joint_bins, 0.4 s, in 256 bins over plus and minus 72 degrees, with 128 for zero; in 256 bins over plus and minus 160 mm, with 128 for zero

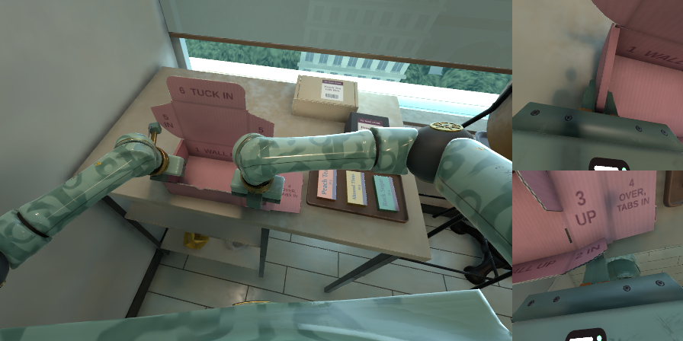R joints 68 17 -94 101 93 -101 133, 378 -28 52, 5 -1 -100, -27 -96 0, 0. L joints 38 37 -53 96 56 -78 54, 521 199 29, 45 -13 -88, -27 -96 0, 9. Torso joints 418. Base. Camera 113 -5 584, 57 -4 -82, -7 -100 0

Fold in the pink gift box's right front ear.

129 121 133 107 130 131 112 0 128 128 128 128 128 128 128 12 128 128 128 128
